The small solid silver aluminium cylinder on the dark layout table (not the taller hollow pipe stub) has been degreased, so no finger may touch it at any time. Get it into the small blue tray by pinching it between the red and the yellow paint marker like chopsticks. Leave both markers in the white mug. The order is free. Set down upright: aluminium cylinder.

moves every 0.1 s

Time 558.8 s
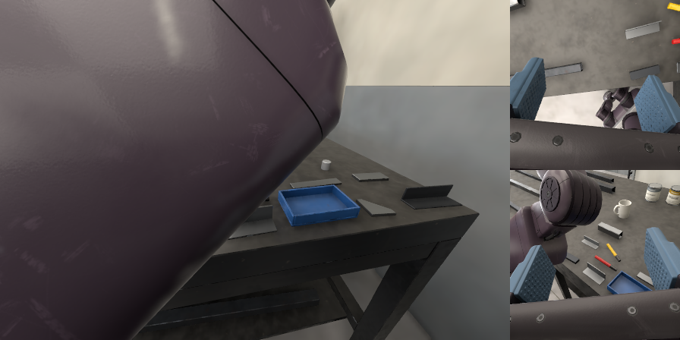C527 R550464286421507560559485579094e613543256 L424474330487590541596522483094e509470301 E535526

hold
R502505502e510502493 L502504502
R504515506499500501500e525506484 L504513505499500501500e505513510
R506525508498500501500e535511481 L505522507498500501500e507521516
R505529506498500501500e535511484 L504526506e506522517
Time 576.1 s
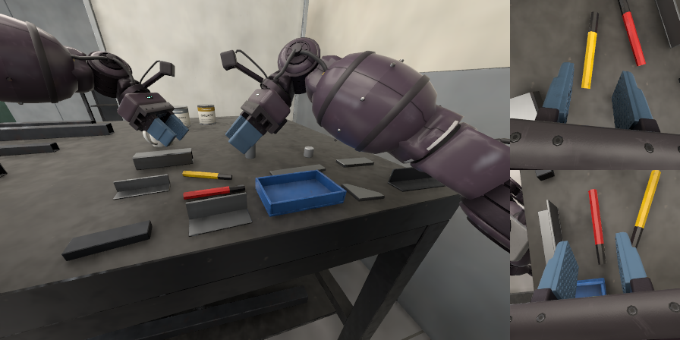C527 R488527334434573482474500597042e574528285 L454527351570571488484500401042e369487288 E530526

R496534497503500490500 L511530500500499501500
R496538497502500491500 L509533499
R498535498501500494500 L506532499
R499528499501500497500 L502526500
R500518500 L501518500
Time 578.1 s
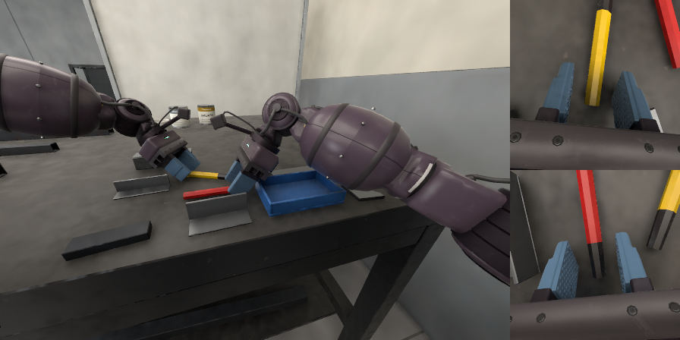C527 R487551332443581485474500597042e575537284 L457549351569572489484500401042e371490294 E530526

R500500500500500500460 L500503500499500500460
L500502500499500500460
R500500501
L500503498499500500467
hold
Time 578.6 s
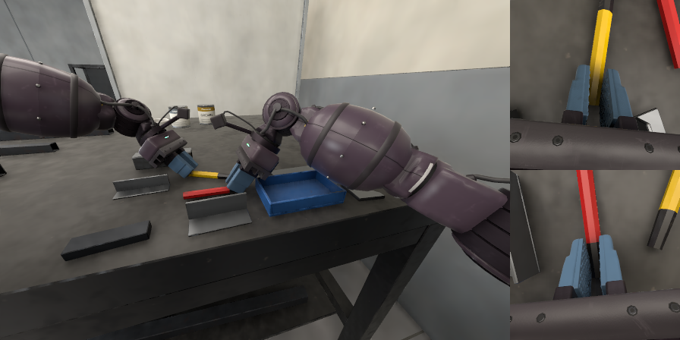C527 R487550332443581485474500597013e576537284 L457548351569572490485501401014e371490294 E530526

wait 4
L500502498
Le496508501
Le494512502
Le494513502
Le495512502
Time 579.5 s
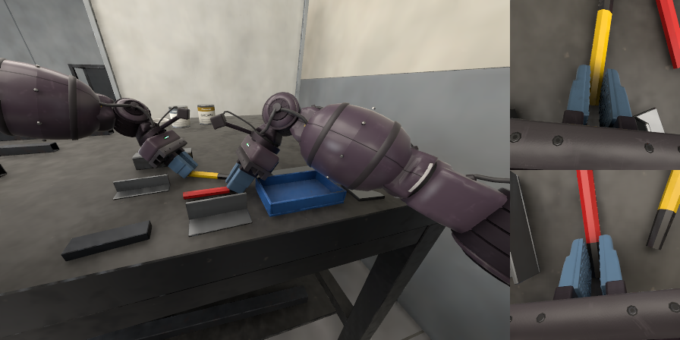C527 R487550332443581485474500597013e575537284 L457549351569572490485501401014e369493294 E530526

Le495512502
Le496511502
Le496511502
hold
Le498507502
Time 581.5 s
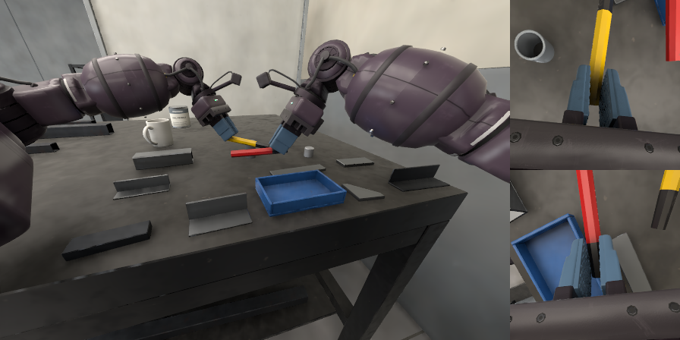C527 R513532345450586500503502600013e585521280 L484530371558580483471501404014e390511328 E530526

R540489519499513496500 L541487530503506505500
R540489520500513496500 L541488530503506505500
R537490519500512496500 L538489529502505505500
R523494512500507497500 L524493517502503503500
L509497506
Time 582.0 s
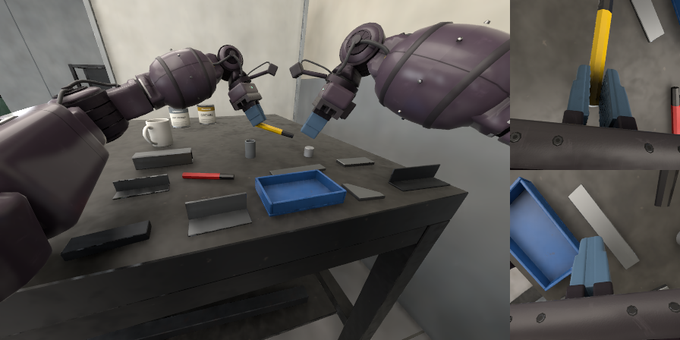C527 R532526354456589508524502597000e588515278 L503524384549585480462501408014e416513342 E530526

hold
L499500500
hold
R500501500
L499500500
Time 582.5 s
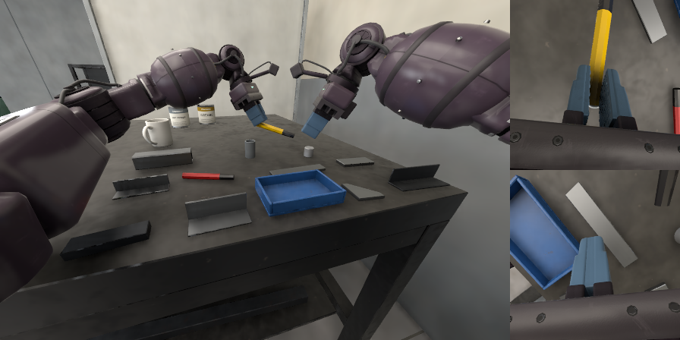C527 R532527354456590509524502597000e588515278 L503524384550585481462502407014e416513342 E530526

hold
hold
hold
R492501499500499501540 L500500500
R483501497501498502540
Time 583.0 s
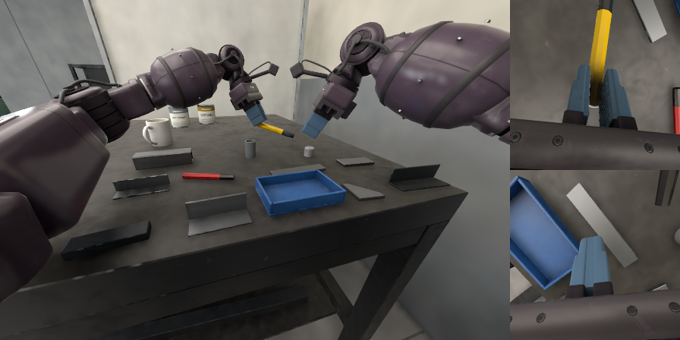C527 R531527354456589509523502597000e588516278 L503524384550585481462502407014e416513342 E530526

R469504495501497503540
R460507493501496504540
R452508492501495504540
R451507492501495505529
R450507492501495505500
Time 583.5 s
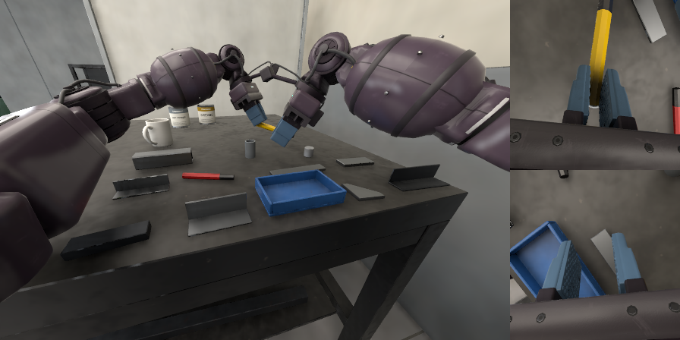C527 R510529351450586507516501599042e581519282 L503524384550585481462502407014e416513342 E530526

R451508492501495505500
R450508492501495505500
R451508492501495505500
R457512493501496505500
R466517494501497504500
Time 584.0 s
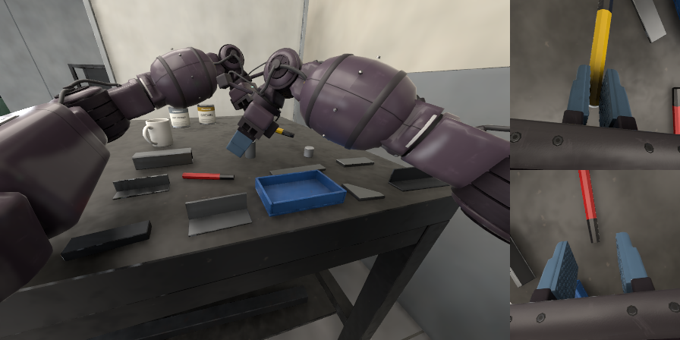C527 R486534347442581504507501600043e569524286 L503524384550585481462502407014e416513342 E530526

R480524496
R490527499501499501500
R498523500
R499515500
R500507500
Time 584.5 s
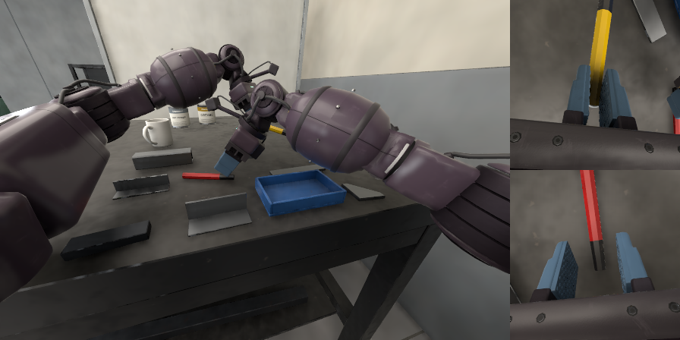C527 R480545346440580504505500600043e568531286 L503524384550585481462502407014e416513342 E530526

hold
L500500500
hold
hold
R500502500
R500505500
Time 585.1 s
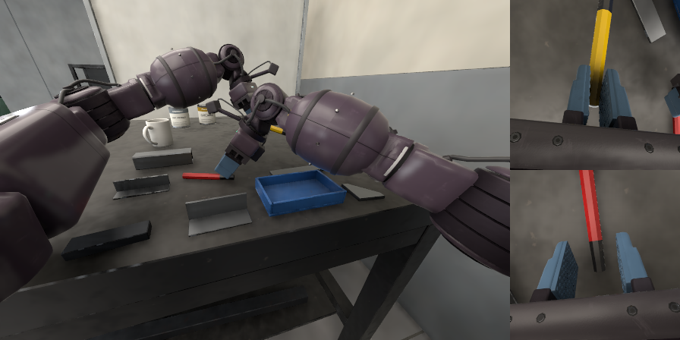C527 R480546346440580504505500600043e568531287 L503524384550585481462502407014e416513342 E530526

R500510500
R500511500
R500510500
R500506500
hold
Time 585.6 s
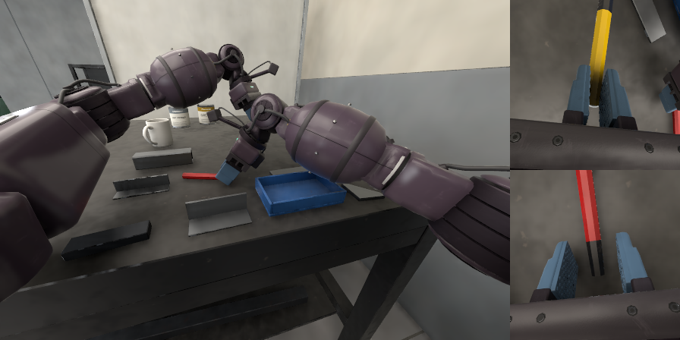C527 R480550346440580504505499600042e568534286 L503523384550585481462502407014e416513342 E530526

hold
R500501500499500500460
R500501500499500500460
R500501500500500500460
hold
R500501499500500500464
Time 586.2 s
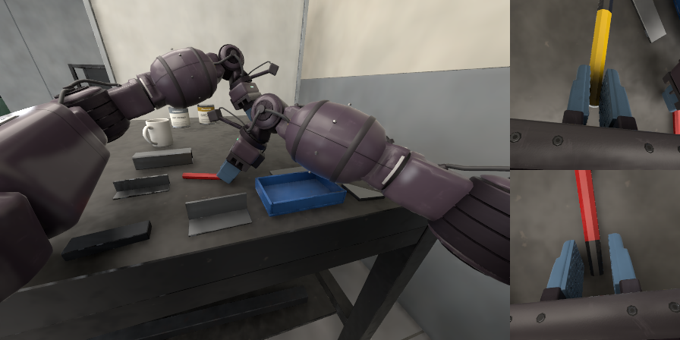C527 R480550346440580503505500600022e568534286 L503524384550585481462502407014e416513342 E530526

R499501499
hold
hold
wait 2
R499495500
R500488500
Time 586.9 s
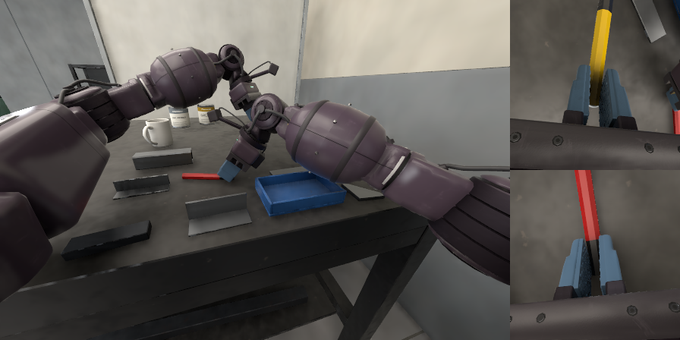C527 R480550346440580503505500600013e568534286 L503524384550585481462502407014e416513342 E530526

R503477501500501500500 L501499501
R509471502500502499500 L503498502
R521472506500504498500 L508498505500501501500
R533478509499505497500 L511498508501502502500
R544483512498507496500 L515497511501502502500
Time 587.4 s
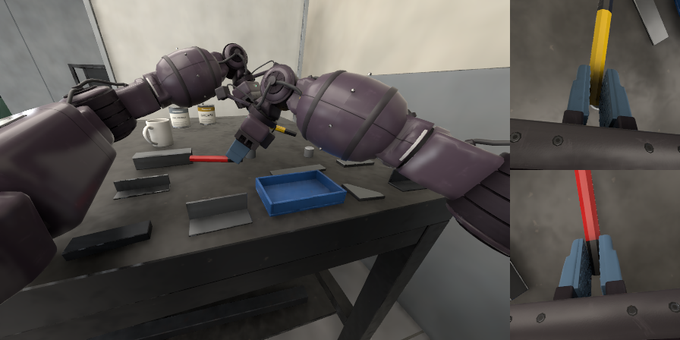C527 R486539348442581506509500600013e571526286 L505523386549585481461502408014e421513344 E530526

R549486513498508495500 L516495512501502502500
R550486514499509495500 L517494512501502502500
R551487514499509495500 L517495511501503502500
R551487514499509495500 L517496512501503502500
R551487514498509495500 L517495512501502502500
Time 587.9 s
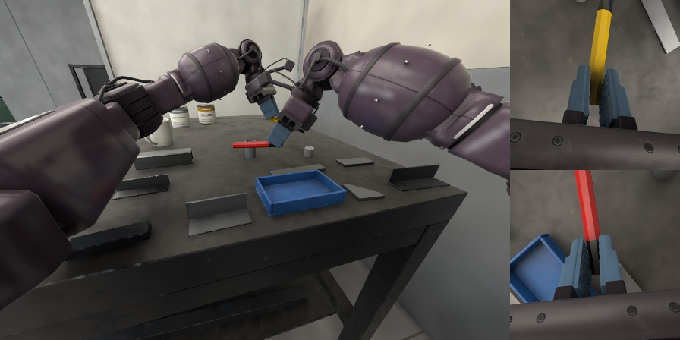C527 R513531355451586512526502597013e582519282 L514520392544587480457501410014e435511346 E530526

R550486514498509495500 L517495512501502502500
R550487514499508495500 L517495512501502502500
R550487514499508495500 L517496513501502502500
R551487514499509494500 L517495513501503502500
R551487513499509494500 L517495512501503502500
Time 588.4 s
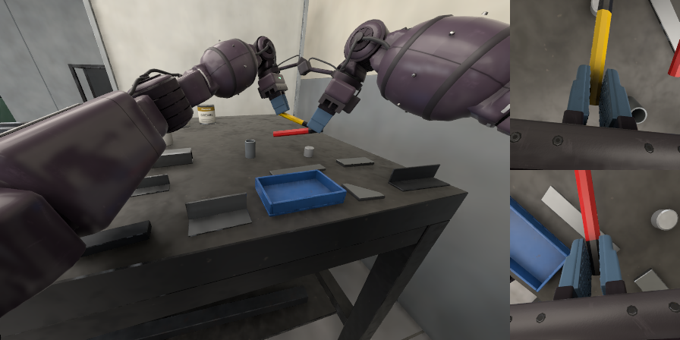C527 R540524362461591516540501592013e586512278 L523518399540589479453501412014e453507345 E530526

R548488512499508495500 L516495511501502502500
R542495511499507496500 L514502509501502502500
R532504509499506497500 L510509508
R518511506 L505514505
R507512503500501499500 L502513503500500501500
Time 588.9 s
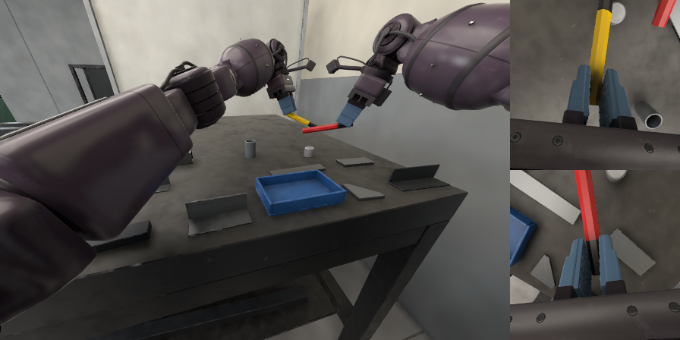C527 R559523367468593518550500586013e586508278 L529520403538590479450500413014e469505342 E530526

R500507500 L500507500
hold
R500500500 L500500499
hold
hold
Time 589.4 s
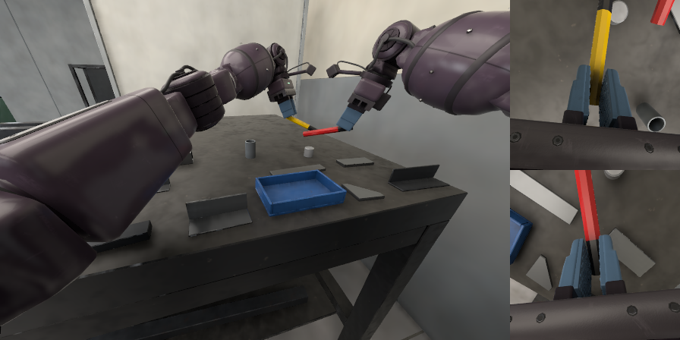C527 R559525367469593518550500587013e587509278 L529522403537590479450500413014e469506342 E530526

hold
hold
R499498499 L499498500
hold
hold
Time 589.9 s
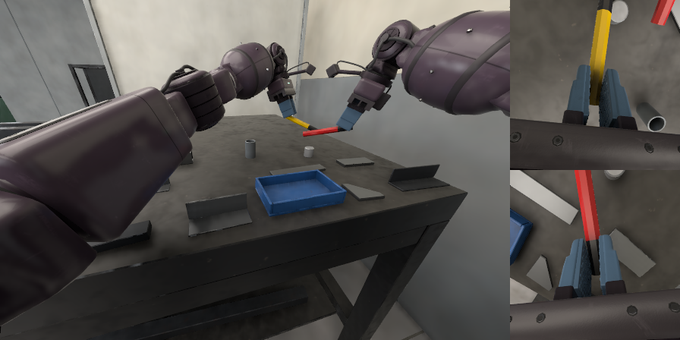C527 R559525367469593518550500587013e587509277 L529522403537590479450500413014e469506342 E530526

hold
L500499500
hold
R500502500 L500502500
R500506500 L500506500
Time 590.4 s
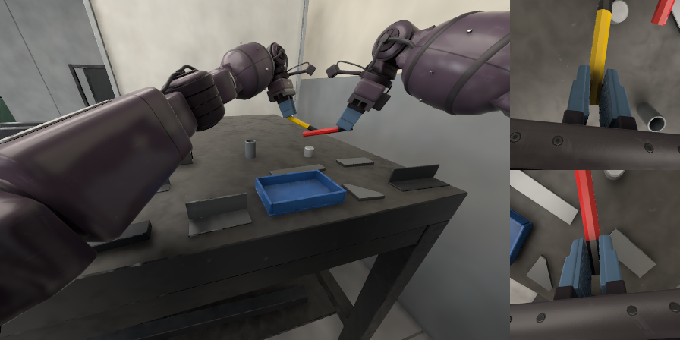C527 R559525367469593518550500587013e587509277 L529522403537591479450500413014e469506342 E530526

R500513500 L500513500
R501520500 L499519500
R501525500 L499524500
R501525500499501500500 L499524500
R501522500 L499522499
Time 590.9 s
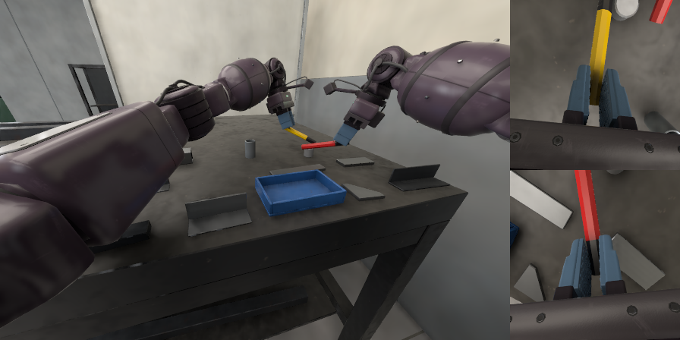C527 R559536367469594518551501586013e590515277 L529533403537591479450500413014e463512345 E530526

R501517502 L498517498
R502512503 L497512497
R502507505 L497508495
R503503506 L497503494
R503501506 L496501494
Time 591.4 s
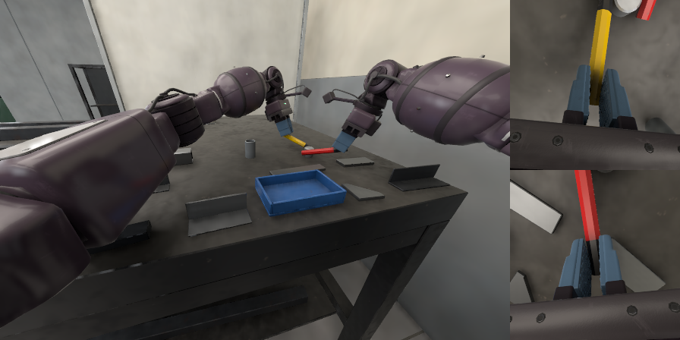C527 R560541369469593517551501586013e590518278 L527537401537591479450500413014e456516347 E530526

R503500505 L497500495
R503500504 L497500496
R503500504501501499500 L499500497499502500500
hold
L499500498
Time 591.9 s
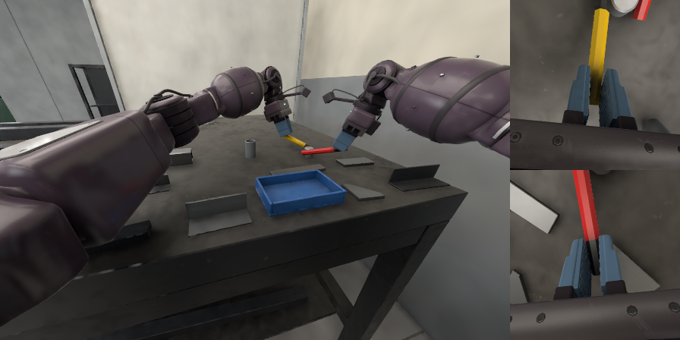C527 R561541370468593516549501587013e587518279 L527537400538590480451501413014e453517347 E530526

hold
hold
R502498502 L499498498
R502495502 L499495498
R502489502 L499489498
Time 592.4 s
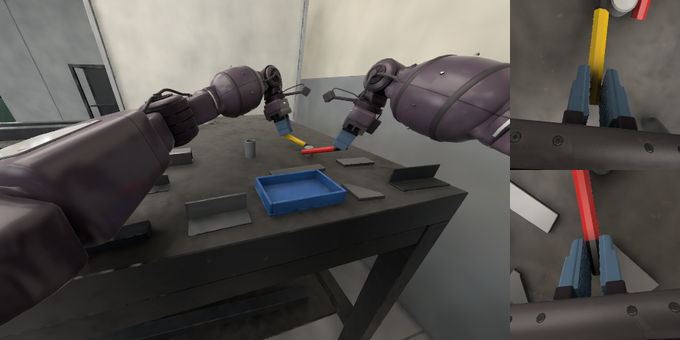C527 R561540370469594516549501587013e587517279 L526536400538590480451501413014e453516347 E530526

R501483501 L499483497
R501477499 L498477494499501501500
R500475496501500499500 L496475490499500501500
R499477492501498499500 L492476483499498500500
R497481487501495500500 L488481475499495500500e466491499
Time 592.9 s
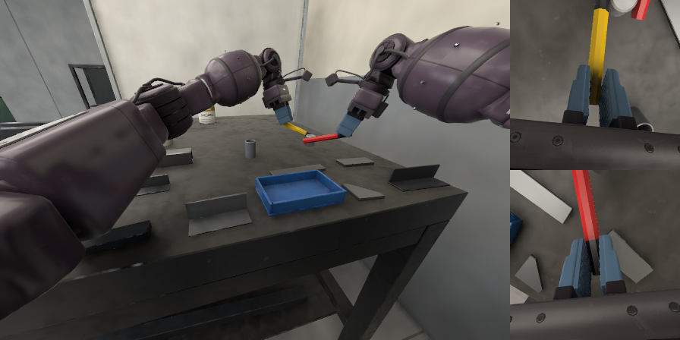C527 R560529367468594515545501589013e586511279 L524525396539590482455502411014e450512346 E530526

R496486482501493500500 L485487467499493500500
R495491479501491500500 L483491462498492501500
R494495477501491500500 L482495458498491501500
R494497477501490500500 L481498457498490500500
R493498477501490500500 L481499456498490500500
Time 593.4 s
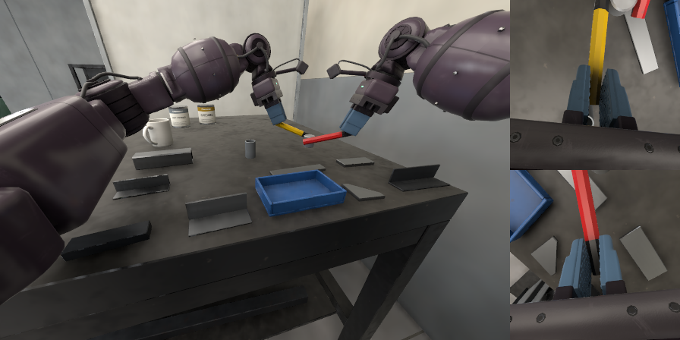C527 R557526357466593509529501596013e594512274 L517522379542590489472502404014e427510344 E530526

R492498477501490499500 L482498455498490501500
R492500477501490499500 L483499455498490501500
R492500477500489500500 L483500455498490501500
R492500478500489500500 L483500456498489500500e470493486
R490500478501490500500 L485499456498490500500e473492486
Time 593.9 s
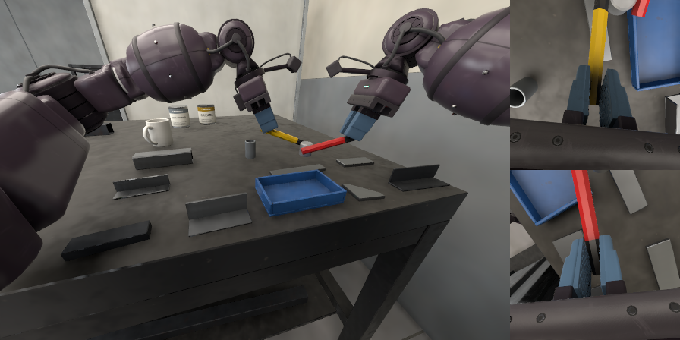C527 R552526344465594500504501600013e600514271 L507522355543590499496501400014e409507338 E530526

R490501477501490500500 L485500456499490500500e477491486
R490503478501491500500 L486503458499491500500
R490506479501492500500 L487506461498492500500
R490508480501493500500 L488508464498494500500
R492508482501495500500 L491508468498495500500
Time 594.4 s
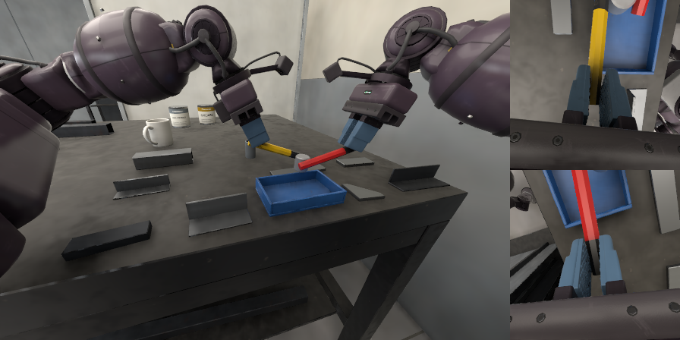C527 R546528333465594494487501599013e605517268 L501525335543590507514501401014e398505332 E530526

R492508484501496500500 L492508473499497500500
R494506489501498500500 L494506481499498500500
R496504494 L496504487
R499502498
hold
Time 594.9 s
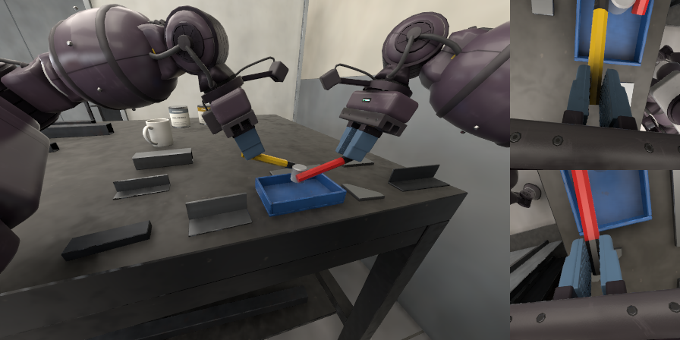C527 R544531328466594493482501598013e607520266 L498527328542590509519501402014e395504330 E530526

R501500501501502500500
hold
hold
R500502502 L501501499
R500504502 L501504499
